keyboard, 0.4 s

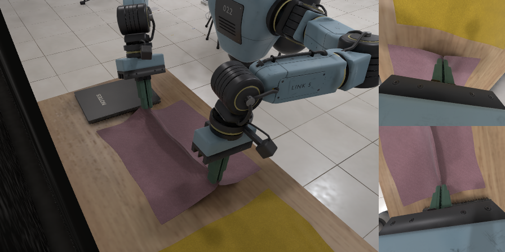R -95 492 653, 13 91 -40, -83 -12 -54, 2. L 68 495 419, -9 99 -7, -84 -11 -54, 2. Camera 545, 2 65 76, 100 -3 0

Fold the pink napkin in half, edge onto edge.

R> a8 r68 s6 k6 j9 L> a7 r67 s5 k6 j9 x2
